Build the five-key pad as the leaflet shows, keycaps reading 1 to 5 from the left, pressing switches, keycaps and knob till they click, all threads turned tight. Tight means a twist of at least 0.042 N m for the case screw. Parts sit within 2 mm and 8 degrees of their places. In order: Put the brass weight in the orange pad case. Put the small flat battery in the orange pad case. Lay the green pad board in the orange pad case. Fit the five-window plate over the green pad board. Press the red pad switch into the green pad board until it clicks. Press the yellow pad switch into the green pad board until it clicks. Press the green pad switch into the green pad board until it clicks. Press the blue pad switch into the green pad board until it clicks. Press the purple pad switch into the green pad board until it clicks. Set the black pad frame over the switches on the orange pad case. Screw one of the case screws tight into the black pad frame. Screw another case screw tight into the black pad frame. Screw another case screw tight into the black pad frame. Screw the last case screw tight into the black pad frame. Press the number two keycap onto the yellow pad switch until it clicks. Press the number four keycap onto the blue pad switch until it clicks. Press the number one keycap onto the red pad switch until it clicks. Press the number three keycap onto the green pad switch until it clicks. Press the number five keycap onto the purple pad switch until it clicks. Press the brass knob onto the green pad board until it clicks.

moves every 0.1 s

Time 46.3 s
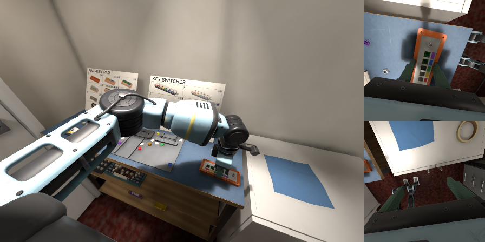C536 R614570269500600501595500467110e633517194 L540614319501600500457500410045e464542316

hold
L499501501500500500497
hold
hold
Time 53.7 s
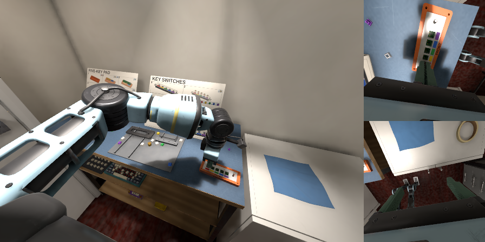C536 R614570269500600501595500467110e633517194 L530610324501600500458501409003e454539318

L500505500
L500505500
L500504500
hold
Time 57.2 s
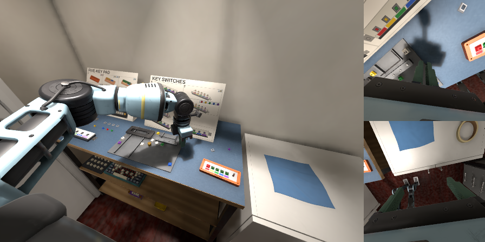C536 R614570269500600501595500467110e633517194 L499607350501600501542500409008e431537320

L460500534500466500500e479499498
L460500535500466500500
L461500535500467500500
L460501534500468500500
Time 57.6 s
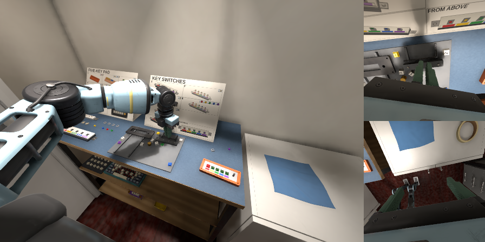C536 R614569269500600501595500467110e633517194 L481607366501600500581499442008e423538319

L460501534500470500500
L466503530500476500500e495504499
L477508520500484500500e499504500
L488508511501492501500e502502501
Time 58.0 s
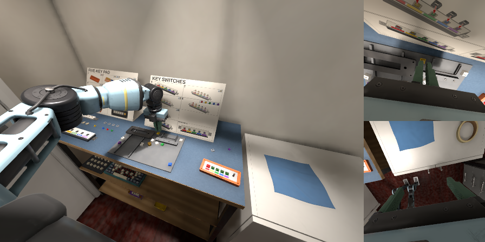C536 R614570269500600501595500467110e633517194 L468610377501600500596499471008e420540319

L495504504e501502501
hold
L500501500500500500500
hold
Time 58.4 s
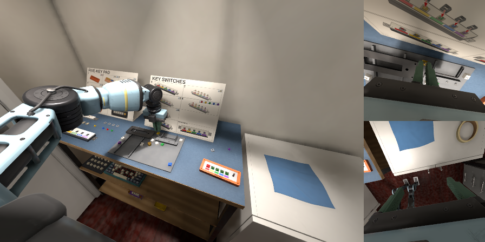C536 R614570269500600501595500467110e633517194 L468610378501600501596500472008e420541319

hold
hold
L501499500500503500500
L502500500500505500500
L501504500500504500500
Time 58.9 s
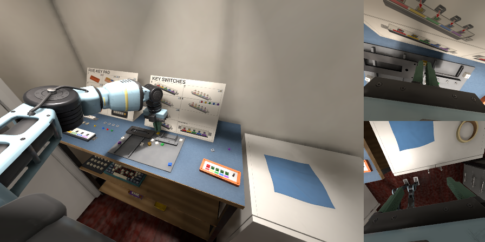C536 R614570269500600501595500467110e633517194 L468610378501600501595500468008e420541319

L500508500
L500508500
L500506500
hold
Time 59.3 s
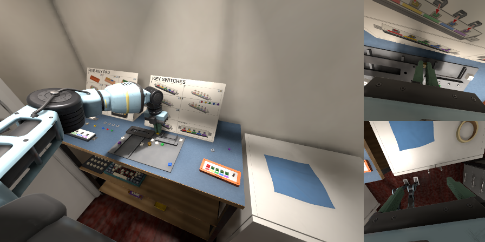C536 R614570269500600501595500467110e633517194 L468613378501600501594500467008e421542319

L500501500
hold
hold
L500501500500500500497
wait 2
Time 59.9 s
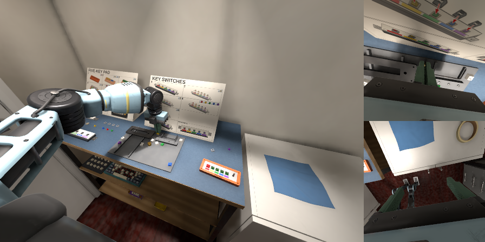C536 R614570269500600501595500467110e633517194 L468613378501600501594500467003e421542319

hold
L500496500500500500497
L500488500
L504481497
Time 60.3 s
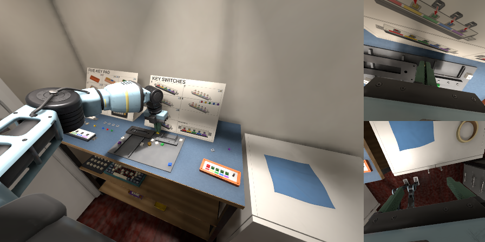C536 R614570269500600501595500467110e633517194 L468611378501600501594500467003e420541319

L512482490500501500505
L522487481e502488499
L532494474500501500500e507488500
L537498470
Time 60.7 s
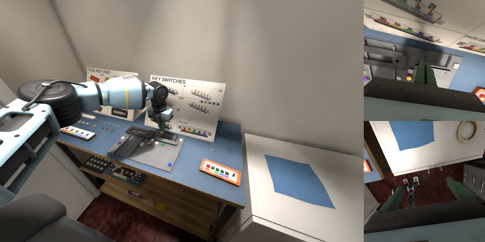C536 R614569269500600501595500467110e633517194 L478605370501600501594500465003e421536319

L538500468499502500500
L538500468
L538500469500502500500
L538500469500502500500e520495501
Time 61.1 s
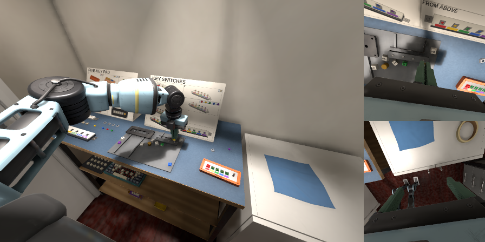C536 R614569269500600501595500467110e633517194 L494605356500600501593500463003e428535319

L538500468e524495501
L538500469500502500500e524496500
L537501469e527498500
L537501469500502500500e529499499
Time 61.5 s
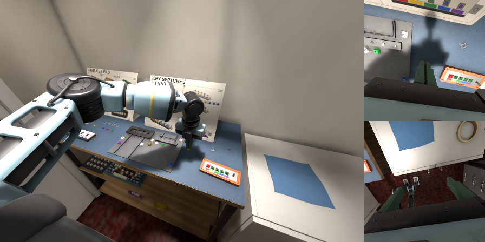C536 R614570269500600501595500467110e633517194 L511605342500600501592500461003e440533319

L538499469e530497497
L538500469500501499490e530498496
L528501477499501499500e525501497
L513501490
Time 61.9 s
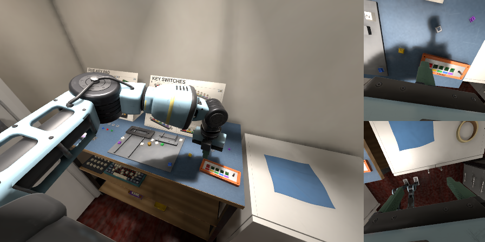C536 R614570269500600501595500467110e633517194 L526605329501600500591500459000e452533318

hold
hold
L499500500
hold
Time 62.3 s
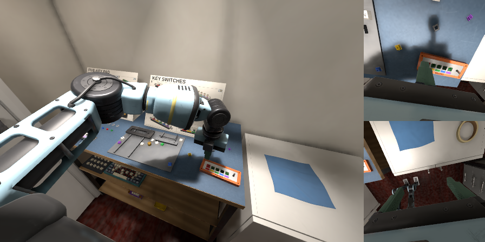C536 R614569269500600501595500467110e633517194 L527605329501600500591499459000e453533318

L500500501500499500510
L492502506500493500509
L482504513500485500500
L471507522500474500500
